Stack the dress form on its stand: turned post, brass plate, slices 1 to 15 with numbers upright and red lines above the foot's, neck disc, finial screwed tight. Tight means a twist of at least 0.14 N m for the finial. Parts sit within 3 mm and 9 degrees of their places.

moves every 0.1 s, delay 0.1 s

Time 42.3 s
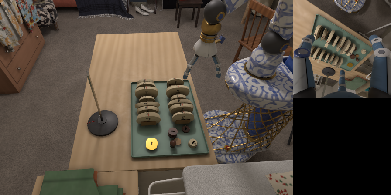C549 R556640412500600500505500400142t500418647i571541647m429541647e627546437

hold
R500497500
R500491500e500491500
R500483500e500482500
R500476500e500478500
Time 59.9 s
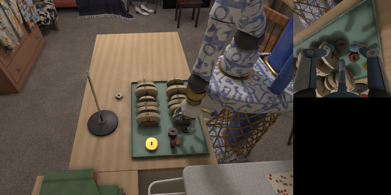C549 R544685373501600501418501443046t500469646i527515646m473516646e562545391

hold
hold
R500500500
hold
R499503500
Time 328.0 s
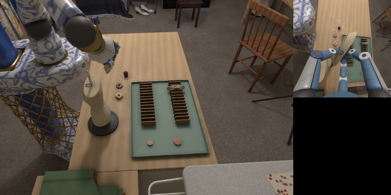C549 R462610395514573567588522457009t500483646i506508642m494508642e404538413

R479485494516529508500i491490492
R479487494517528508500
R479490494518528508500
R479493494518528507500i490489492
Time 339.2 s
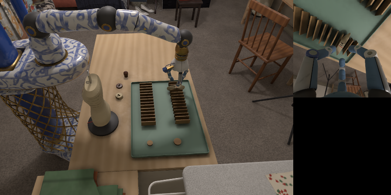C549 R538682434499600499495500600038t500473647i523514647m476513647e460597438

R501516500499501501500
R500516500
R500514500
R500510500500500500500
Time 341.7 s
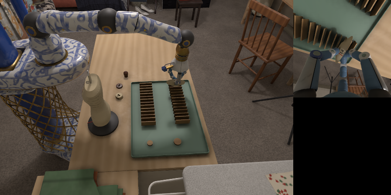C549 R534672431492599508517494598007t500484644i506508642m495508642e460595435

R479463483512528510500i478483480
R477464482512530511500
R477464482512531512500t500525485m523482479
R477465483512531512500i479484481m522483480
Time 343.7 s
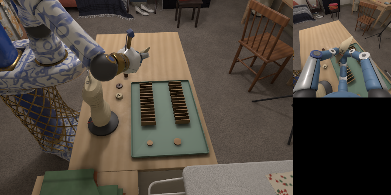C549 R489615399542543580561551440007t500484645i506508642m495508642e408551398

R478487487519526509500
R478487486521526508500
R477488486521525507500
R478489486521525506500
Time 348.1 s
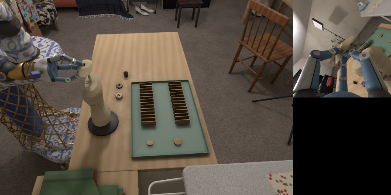C549 R439614383600501509499600500007t500484645i506508642m495508642e352541405

hold
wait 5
R500501500
R501503500501500499500
R501506500502501499500
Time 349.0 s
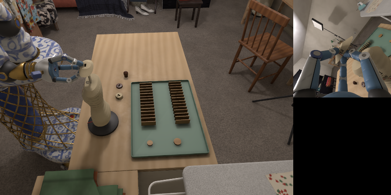C549 R439614383600501508499600500007t500484645i506508642m495508642e352542405

R501507500502501499500
R501508501
R501508501
R500507500
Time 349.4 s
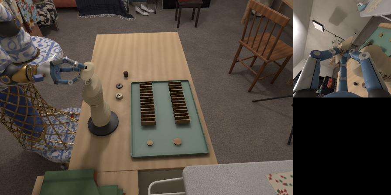C549 R439618383600499508500600502007t500484645i506508642m495508642e353544402

R500504500
R500502500
hold
hold
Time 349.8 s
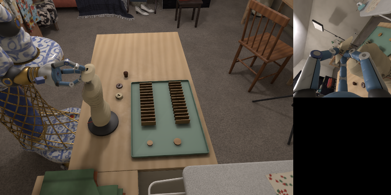C549 R439619383600499508500600502007t500484645i506508642m495508642e353545401

hold
R500501500
R500504500
R500507500
R501509500
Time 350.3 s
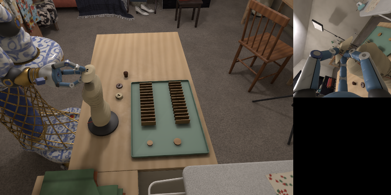C549 R439621383600499508500600502007t500484645i506508642m495508642e354546399

R501510501
R500510500
R500507500
R500504500
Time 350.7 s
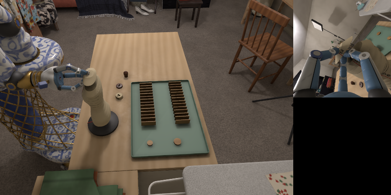C549 R440625383600499508500600502007t500483645i506508642m495508642e354549396

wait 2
Ri482485484
hold
Rt500517491i486488489m515488488
Rt500506498i495496497m505496497
Rt500499500i501500500m499500500
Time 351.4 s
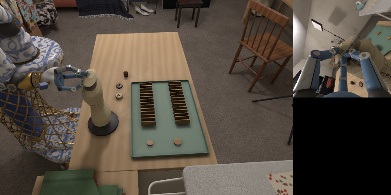C549 R440625383600499508500600502008t500483645i506508642m495508642e355549396

Rt500499500i501501500m499500500
Rt500499499i501501500m499500500
Rt500499499i502500500m498500500
Rt500495500i508503501m492503501
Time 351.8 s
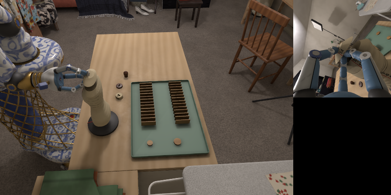C549 R439625383600499508500600502013t500480645i508510642m493510643e355549396

Rt500492501i514504503m486504503
Rt500492501i515504504m484504503
Rt500497501i509502503m490502503
hold
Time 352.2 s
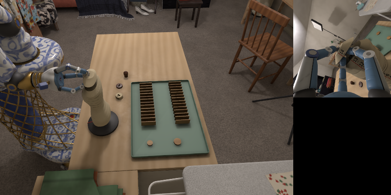C549 R440625383600499508500600502035t500472646i521513645m480513645e355549396

R498500500i502500501
R495500500t500501500
R491500499
R486500499
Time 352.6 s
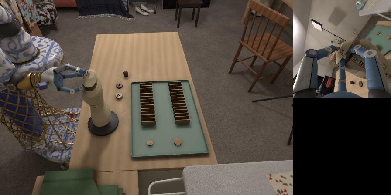C549 R437625383600499508500600502037t500473647i523513647m477514647e354549396

R480501501499499500500
R476502505497497501500
R475504516493492504500
R477508528487486507500
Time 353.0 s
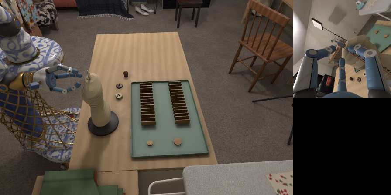C549 R428626386599503513498600497037t500473647i523513647m477513647e350547397

R481512540482481509500e497487514
R486514546478477511500e502484520
R491517546476475513500e508482525
R496519544475475513500
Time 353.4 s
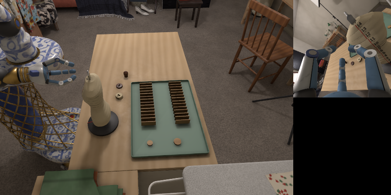C549 R421632403591521535490595469037t500473647i523513647m477513647e350541405

R502520539475475513500
R507521533475475513500
R514524528475476513500
R520525523475477513500
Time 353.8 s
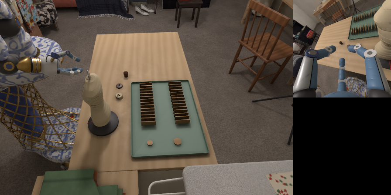C549 R422642419568553551492574434037t500473647i523513647m477513647e358536416

R525527517475477513500
R530529513474477513500
R535530509474478513500
R540531506474478513500
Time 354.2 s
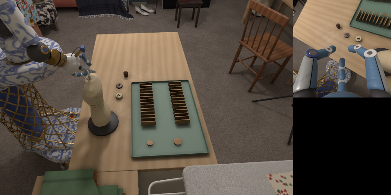C549 R432656426538581544509544411037t500473647i523513647m477513647e372538422

R544533503474478512500
R544534501474479512500
R541535500476481511500
R536535499479483510500
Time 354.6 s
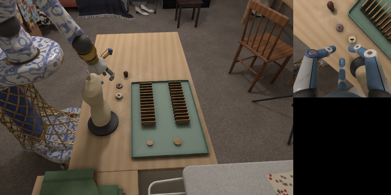C549 R453673426508599515538511408037t500473647i523513647m477513647e397549435

R525533498484488507500
R513528498490494504500
R504519498
R500511499
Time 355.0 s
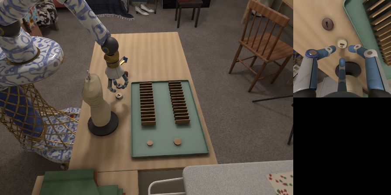C549 R460684425500600500549500413037t500473647i523513647m477513647e409561444

hold
hold
hold
hold
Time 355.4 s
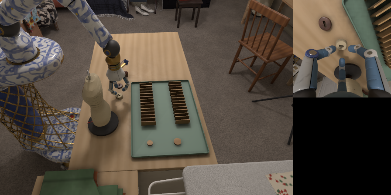C549 R460685425500600499548500412037t500473647i523513647m477513647e410561444

R499505500t500495500i505503500m495503500
R499510501t500492500i507504500m493504500
R499516501i506504500
R498519501
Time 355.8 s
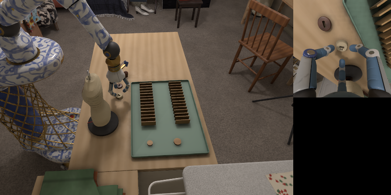C549 R459691425500600499548500412051t500466647i529517647m471517647e411564443

R498519500
R499516500
R500511500
R500507500
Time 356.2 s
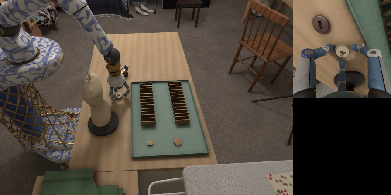C549 R459697425500600499548500412053t500465647i530517647m470517647e414568443

hold
hold
hold
Rt500506500i495497500m505497500
R500500500t500511500i490494500m510494500
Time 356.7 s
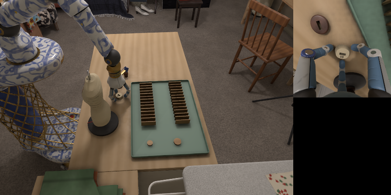C549 R459698425500600499548500412053t500465647i530517647m470517647e414569442

Rt500512500i489494500m511494500
Rt500512500i489494500m511494500
Rt500502499i497498498m502499498
Rt500505497i492495495m507496496
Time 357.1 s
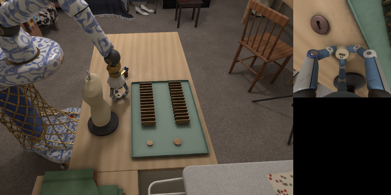C549 R459697425500600500548500412034t500476648i522513648m478513648e414569442

Rt500510494i486491491m513492492
Rt500512494i484490491m515491492
R500497500i485491493
R500493500
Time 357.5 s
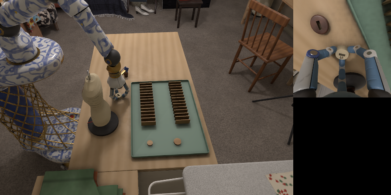C549 R459698425500600500548500412031t500476646i521512646m479511645e414569442

R500484499t500509497i489493495m511495496
R499472499500501500500t500507498i491494496m508496497
R497459498500505500500
R495449495500510501500t500508497i490493496m509495496
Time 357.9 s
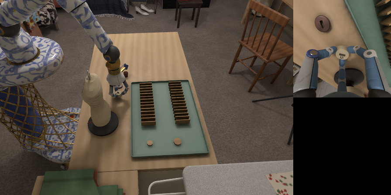C549 R459688425500600499547499412031t500476646i521512646m480511645e409561444

R494444492500514501500t500509496i489492495m511494495
R493443490500516501500t500511496i487491494m513493495
R491441489500517501500t500511495i486491493m513493494
R490442488500517501500
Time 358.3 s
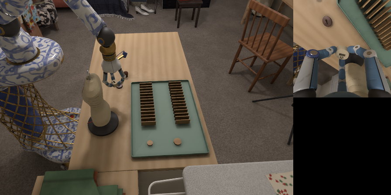C549 R456664421500600499527499404031t500476646i521512646m480511645e397547447

R490443485500517501500
R490444481500516501500
R488445478500515501500
R487446475500514501500
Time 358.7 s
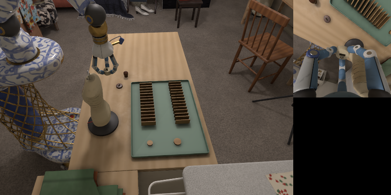C549 R451636413500600499500499400031t500476646i521512646m481511645e386538448

R485449472500513501500
R485451468500512501500
R484457465500510501500
R484466464500508501500
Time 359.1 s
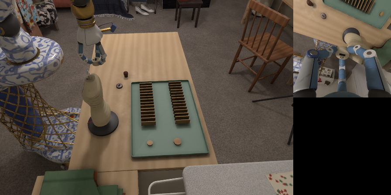C549 R444615400500600500482500402031t500476646i521512646m481511645e379534445

R485478465500506501500
R488491470
R491500477500501500500
R495503487
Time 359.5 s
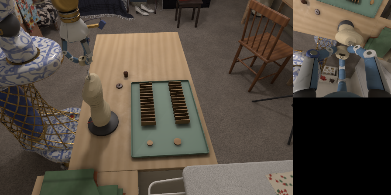C549 R439610387500600500477500403031t500476646i521512646m481511645e379535440

R498501494i487490493
R500500498499500500500
hold
hold
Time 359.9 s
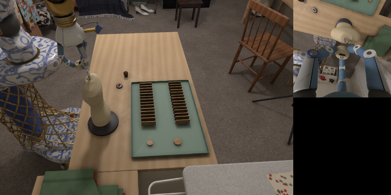C549 R438610385500600500476500403031t500476646i521511646m481511645e379535440

R503500499
R507501497500501500500
R510503495501501500500m511493495
R511505495
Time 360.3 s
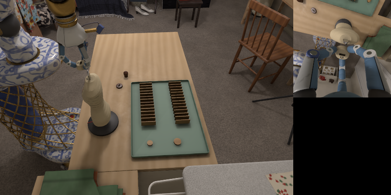C549 R441611384500600500475500403031t500476646i521511646m481511645e382537439

R509507496500501499500
R505508498
R501507499
R500507500
